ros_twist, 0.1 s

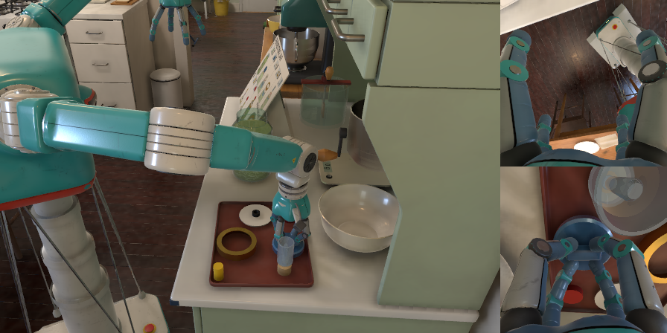R 488 -445 898, -1 0 -100, -42 91 0, 22, tips 0 -18 124, 18 0 124, 0 18 124, -18 0 124. L 420 91 1231, 0 0 -100, 0 -100 0, 126, tips 0 73 123, 73 0 123, 0 -73 123, -73 0 123. Base. Camera 116 -1025 1530, 36 76 -54, 91 -42 0

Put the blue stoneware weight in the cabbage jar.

right_twist: {linear: {x: 0.000, y: 0.000, z: 0.000}, angular: {x: 0.00, y: 0.00, z: 0.00}}
right_gripper: {position: 0.005}
right_thumb: {thumb_x: 0.000, thumb_y: 0.078, thumb_z: -0.038}
right_index: {index_x: -0.105, index_y: 0.000, index_z: -0.056}
right_middle: {middle_x: 0.000, middle_y: -0.105, middle_z: -0.056}
right_ring: {ring_x: 0.105, ring_y: 0.000, ring_z: -0.056}
left_twist: {linear: {x: 0.000, y: 0.000, z: 0.000}, angular: {x: 0.00, y: 0.00, z: 0.00}}
left_gripper: {position: 0.126}
left_thumb: {thumb_x: 0.000, thumb_y: 0.000, thumb_z: 0.000}
left_index: {index_x: 0.000, index_y: 0.000, index_z: 0.000}
left_middle: {middle_x: 0.000, middle_y: 0.000, middle_z: 0.000}
left_ring: {ring_x: 0.000, ring_y: 0.000, ring_z: 0.000}
cmd_vel: {linear: {x: 0.000, y: 0.000}, angular: {z: 0.00}}
